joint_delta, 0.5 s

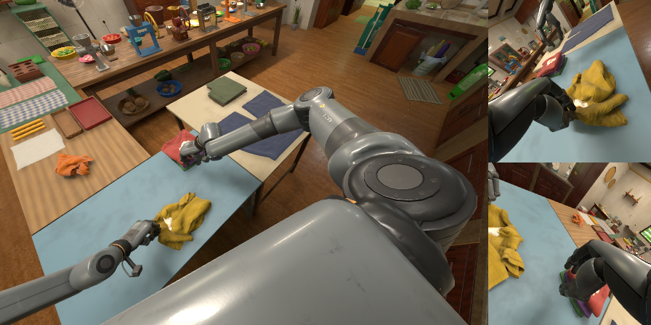R joints 64 43 -95 90 53 -19 26, 591 -12 171, 4 6 -100, 57 82 7, 30, tips 17 23 123, 26 70 125, 6 70 124, -15 70 121. L joints 54 78 -119 106 -67 -20 144, 379 228 102, 5 -5 -100, -82 57 -7, 0, tips 16 -45 120, 25 -58 124, 6 -57 124, -13 -53 121. Torso joints 816. Base. Camera 113 -32 798, 49 -25 -83, -46 -89 0

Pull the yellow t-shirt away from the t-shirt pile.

R522492473493543522462501t500500500i500500499m500500500r500500500 L482483514471480501526500t505477488i499517493m500509496r500499500
